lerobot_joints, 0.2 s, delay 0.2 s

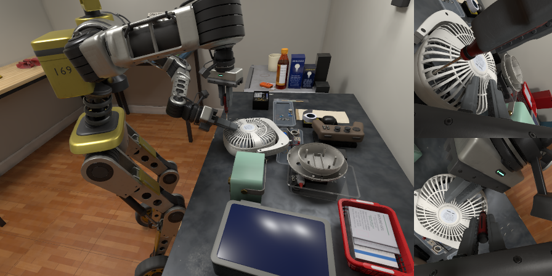R joints 104 32 -113 111 -84 72 -144, 394 -101 910, 1 0 -100, -64 77 -1, 14. L joints 51 -3 -102 96 -17 -82 -44, 398 -163 844, 85 -34 -39, -1 -76 65, 15. Torso joints 395. Base. Camera 179 -799 1271, 16 81 -57, 97 -25 -8
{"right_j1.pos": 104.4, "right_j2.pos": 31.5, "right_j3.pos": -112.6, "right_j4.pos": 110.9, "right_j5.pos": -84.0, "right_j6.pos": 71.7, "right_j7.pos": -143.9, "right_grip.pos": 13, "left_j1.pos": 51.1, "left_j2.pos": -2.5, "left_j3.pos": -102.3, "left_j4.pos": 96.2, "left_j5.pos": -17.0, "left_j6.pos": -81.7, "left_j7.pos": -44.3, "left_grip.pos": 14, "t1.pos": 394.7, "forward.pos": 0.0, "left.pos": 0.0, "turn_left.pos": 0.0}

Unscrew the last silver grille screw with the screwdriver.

{"right_j1.pos": 106.1, "right_j2.pos": 31.1, "right_j3.pos": -114.3, "right_j4.pos": 110.1, "right_j5.pos": -81.9, "right_j6.pos": 70.7, "right_j7.pos": -103.6, "right_grip.pos": 0, "left_j1.pos": 51.0, "left_j2.pos": -2.3, "left_j3.pos": -102.4, "left_j4.pos": 95.9, "left_j5.pos": -16.2, "left_j6.pos": -81.1, "left_j7.pos": -44.4, "left_grip.pos": 14, "t1.pos": 393.6, "forward.pos": -0.1, "left.pos": 0.0, "turn_left.pos": 0.0}
